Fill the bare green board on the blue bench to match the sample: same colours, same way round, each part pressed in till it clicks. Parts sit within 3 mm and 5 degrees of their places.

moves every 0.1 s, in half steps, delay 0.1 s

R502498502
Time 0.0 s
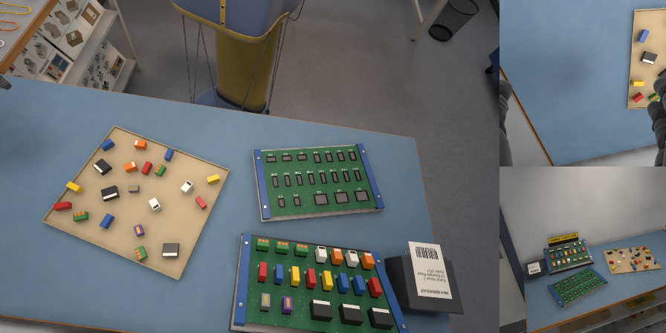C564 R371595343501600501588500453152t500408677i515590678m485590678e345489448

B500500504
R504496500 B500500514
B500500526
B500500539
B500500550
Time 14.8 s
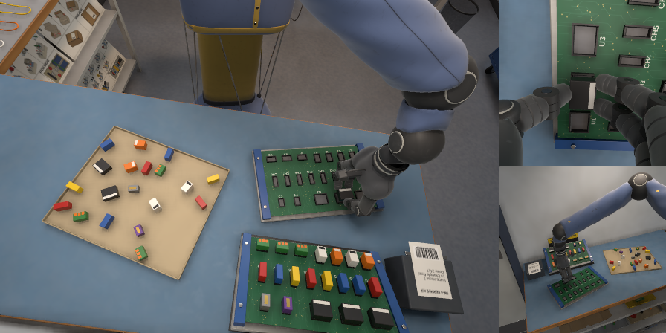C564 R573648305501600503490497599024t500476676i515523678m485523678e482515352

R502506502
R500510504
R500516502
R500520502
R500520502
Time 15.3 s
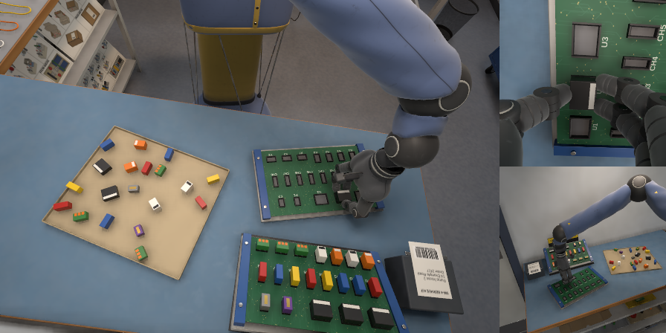C564 R573651305501600503490497599024t500477676i515523678m485523678e482518351

R500522502
R500518502
R500504502
R500490502
R500488502
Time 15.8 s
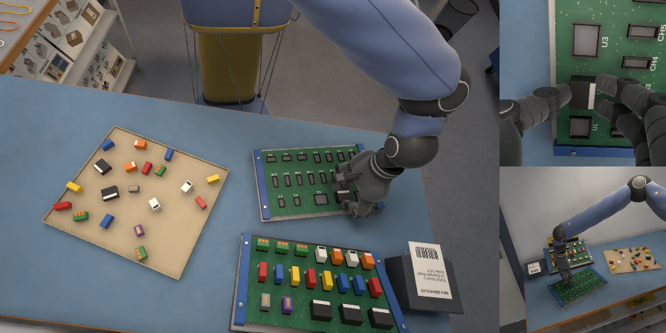C564 R573651305501600503490497599024t500476676i515523678m485523678e482518351

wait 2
R500492502t500510496i500492497m500492497
R500496502t500501500i500499500m500499500
Rt500499500i500501500m500502500
R500496504t500498500i500503500m500503500
R500498504500500502500t500497500i500503500m500503500
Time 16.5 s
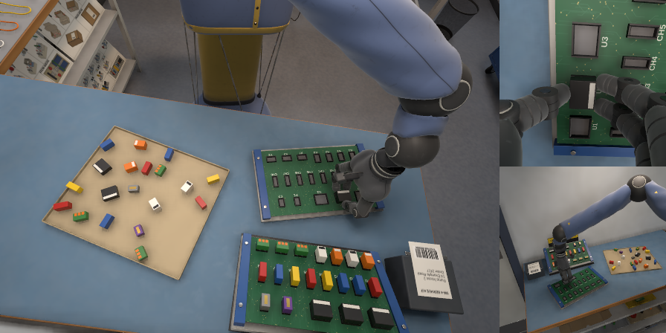C564 R573650305501600503490497599027t500475677i515524679m485524679e482518351

hold
Rt500499499
Ri500501500m500501500
hold
Rt500499501
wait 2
R500492502
R500484502
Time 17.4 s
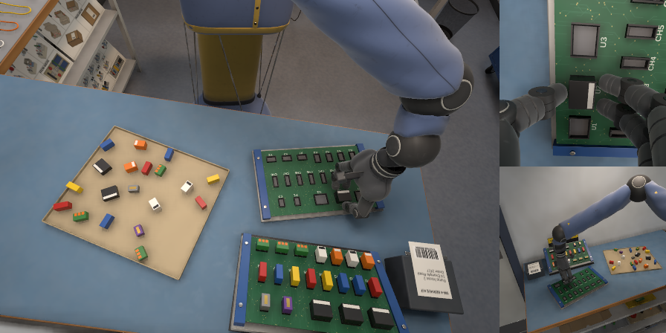C564 R573651305500600503490497599034t500471677i515527679m485528679e483518352

R500472502
R500464502t500498500i500503500m500502500
R490458503e493476509
R478456504500504500500t500498500e479472508
R456458507500506500500e458472502
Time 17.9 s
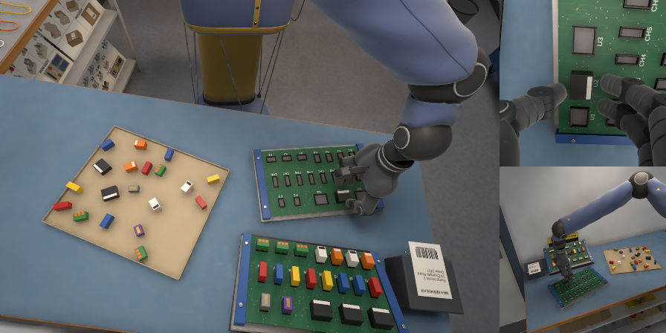C564 R571642305500600503490497599038t500469677i515530679m485529679e479510354

R435462509500508500500e438472498
R417470511500512500500e419474494
R403480514500514500500e409480491
R399488515500516500500e407486492
R399496515502516502500e409492495
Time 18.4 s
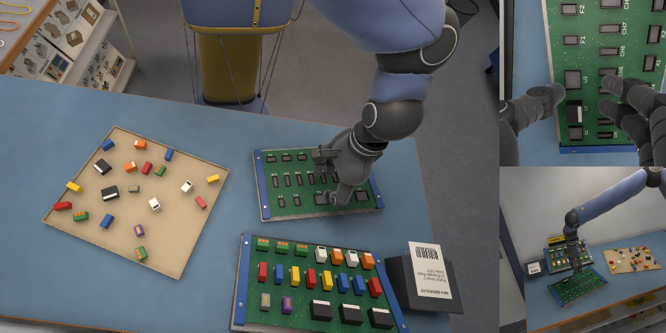C564 R553634308501600502499498600039t500469677i515530679m485529679e460503354

R401498512502514502500e411494497
R399498513500514502500e410494501
R399498513500514502500e410496505
R401498514500514502500e412498507
R399496513500516502500e411498511
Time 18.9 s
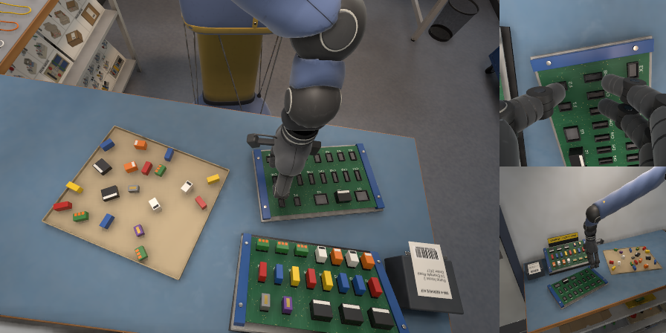C564 R524634311501600501514499599039t500469677i515530679m485529679e433500355

R399498513502516502500e409504512
R401498514502514502500e396528503
R401498514500514502500e394532507
R399500513500516502500e406518520
R399498515500516502500e402528520
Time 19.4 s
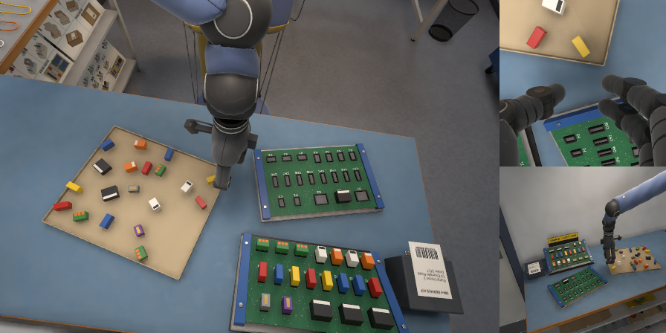C564 R495634315501600501528499596039t500469677i515530679m485530679e404503359

R401496514500514502500e395540519
R399498513500514502500
R399498513500514502500
R401498514500514502500
R399502513500516502500e422516542
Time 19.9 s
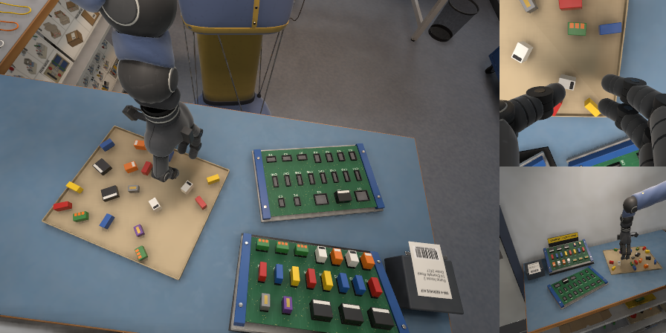C564 R466634318501600500542499591039t500469677i515530679m485530679e376510368

R399508513500514502500e426518544
R401516512500514502500e426528542
R399524515500516502500e428536542
R399530515500516502500e430536544
R403532512498514502500
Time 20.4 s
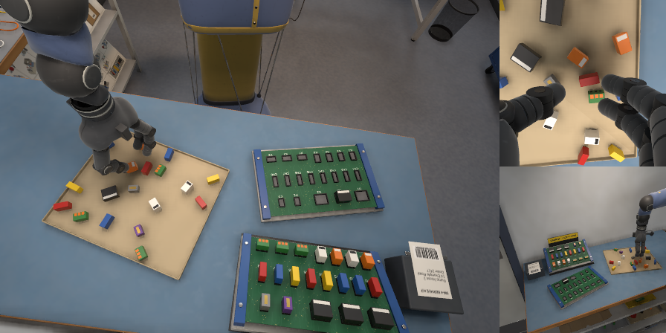C564 R437638321501600500555499584039t500469677i515530679m485530679e353516381

R415530511498512504500
R431526511500510504500
R452518507500508502500
R472510505
R488504503e494504505
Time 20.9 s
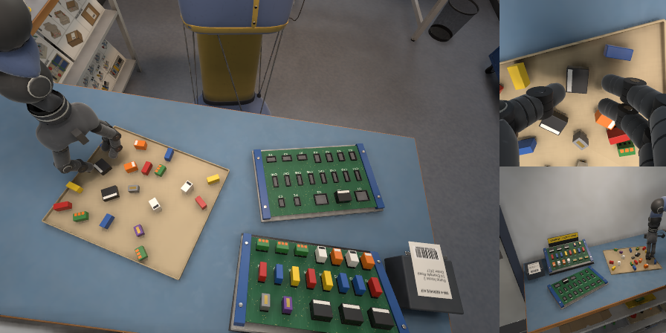C564 R415647324500600500563500577039t500469677i515530679m485530679e338525391

hold
hold
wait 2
R502496502
hold
R504496502
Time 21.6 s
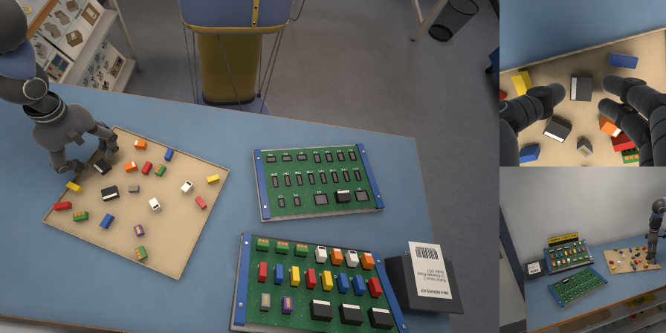C564 R414648324500600500564500577039t500469677i515530679m485530679e338525392

hold
hold
hold
R504506500
R506516495e493528491
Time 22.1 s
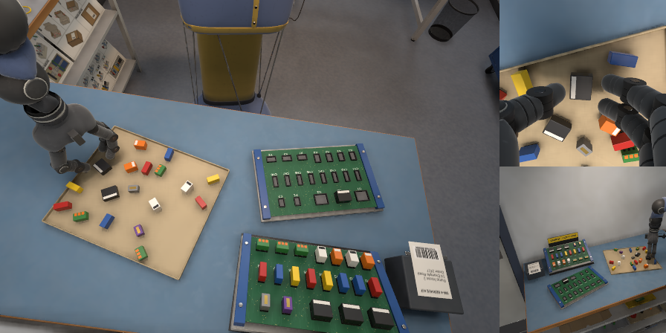C564 R414648324500600500564500577039t500469677i515530679m485530679e338526391

R504522498e489544489
R500526502t500501499i500498499m500498499
R502520502t500504499i500496499m500496499
R504512502t500502500i500497500m500498500
Rt500502500i500498500m500498500
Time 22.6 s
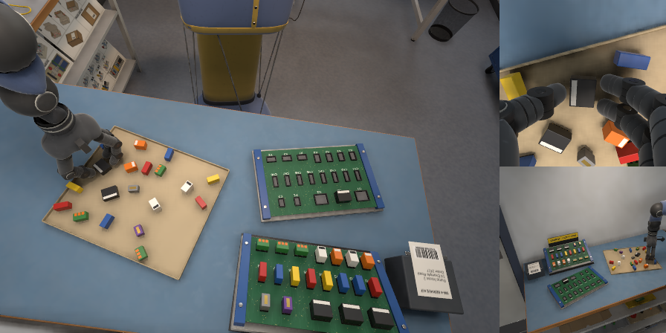C564 R415655323500600500564500577033t500471676i515527678m485527678e338532389

Rm500501500
Rt500503500i500496500m500496500
Rt500510500i500495500m500495500
Rt500506500i500495500m500495500
Rt500499500i500499500m500499500
Rt500503498i500495498m500495498
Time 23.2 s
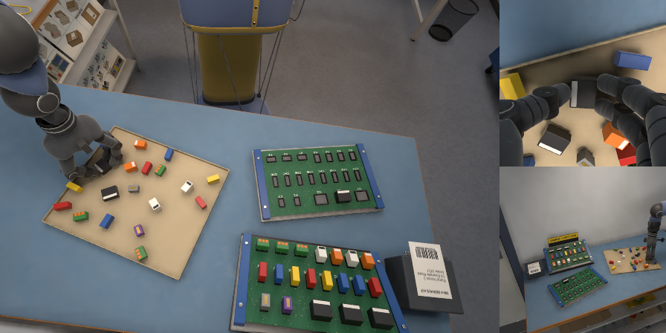C564 R415655323500600500564500577028t500474677i515525679m485525679e337532389

Rt500508496i500492497m500492497
Rt500512496i500491497m500491497
R500492502
R500490502
R502492502
hold
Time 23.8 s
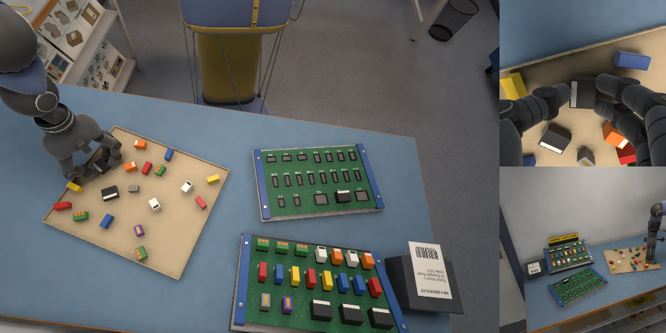C564 R414654323500600500564500577025t500476676i515523678m485523678e337532389

hold
hold
R502496504500506500500
R503496506500514500500
R505496508500524500500
R505496510500534500500
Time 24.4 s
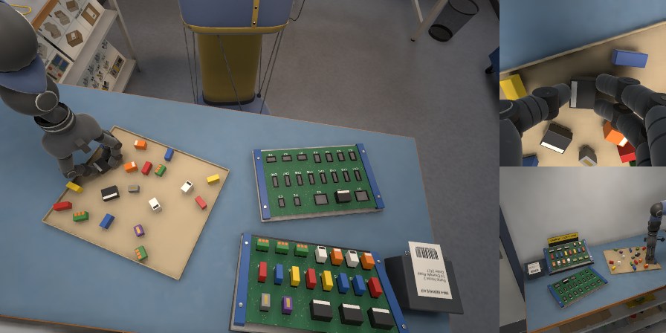C564 R415654323500600500567500574025t500476676i515523678m485523678e337532389

R505498510500538500500
R505498510500536500500e496504502
R505496508500526500500
R504496504500516500500
R502500502500508500500
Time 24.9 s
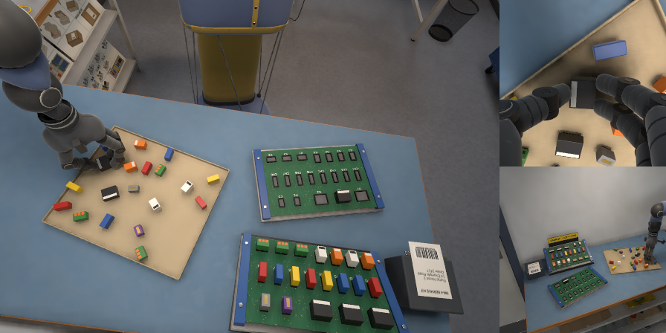C564 R416654325500600500588500548025t500476676i515523678m485523678e337533389

R502504502t500508497i500494498m500494498
Rt500503499i500498499m500498499
Rt500499500i500501500m500501500
Rt500498500i500502500m500502500
Rt500497500i500503500m500503500
Rt500497500i500503500m500503500
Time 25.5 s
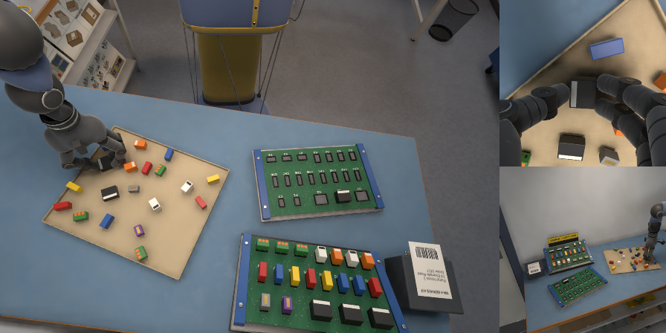C564 R416655325500600500589500546030t500473676i515526678m485526678e337534389

hold
Rm500502500
Rt500499500i500501500
R502492502
R502486502i500501500
R500480504
R500474504t500498500i500502500m500502500
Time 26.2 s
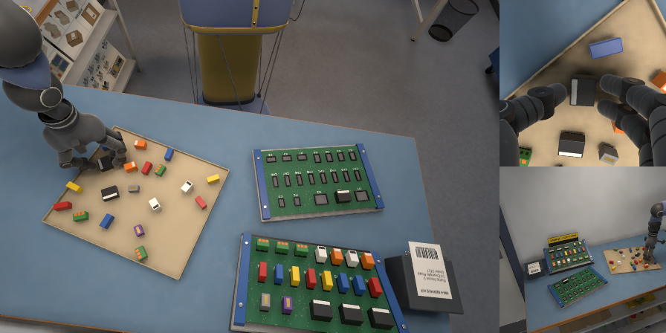C564 R416653325500600500589500546036t500470676i515529678m485529678e336533390

R502472502498494500500
R502472502500484500500m500501500
R502478502500468500500e502488504
R502484502500454500500
R502490502500440502500
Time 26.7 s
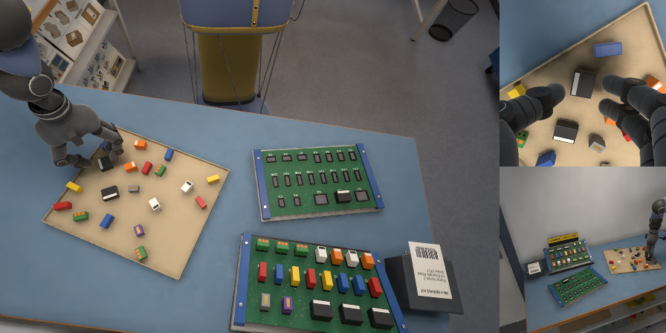C564 R416647325500600500575500566039t500469676i515530678m485530678e336530392

R500496502500430502500e502496500
R502498502500426500500
R502496502500426500500e500496502
R500496502500426500500
R502496502500426500500e500494502
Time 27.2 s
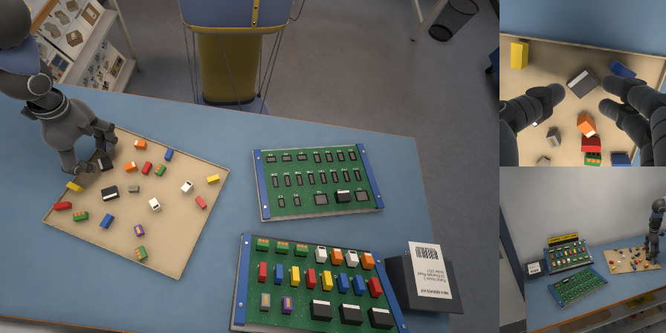C564 R416647325500600500522500598039t500469676i515530678m485530678e337528392

R502496502500424500500
R502496502498426500500
R502498502498426500500e502494502
R500498502500424502500
R502496504500426502500e498506498
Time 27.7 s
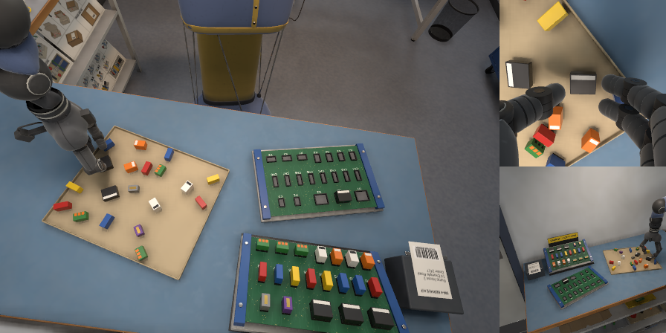C564 R416647325500600500451500587039t500469676i515530678m485530678e338526392

R502496504500426500500e488528499
R500498502500426500500
R500498502500426500500
R502496502500426500500
R504496502500426502500e502492500
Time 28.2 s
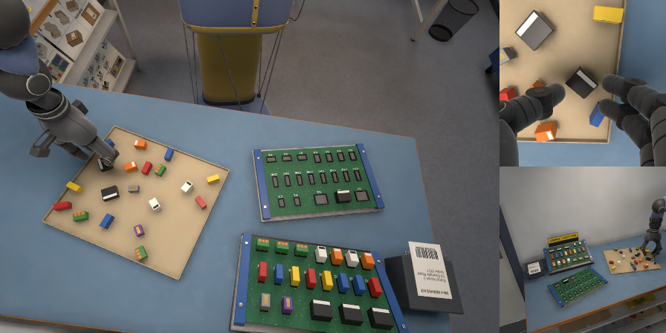C564 R415647325500600500406500533039t500469676i515530678m485530678e337528392

R502496502500426502500
R502496502500428500500
R502498502500436500500e500496502
R500498502500448500500
R502498502500464500500
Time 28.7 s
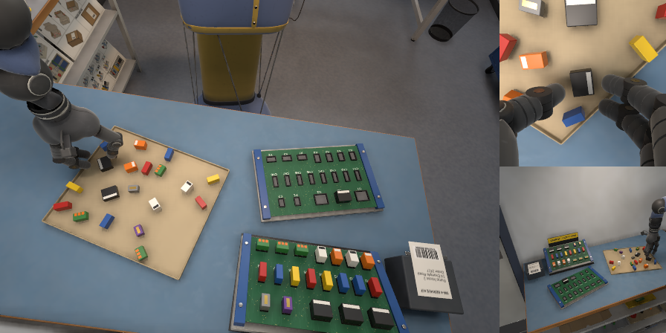C564 R416647325500600500406500467039t500469676i515530678m485530678e338525392

R502502504500478500500
hold
R500498502
hold
hold
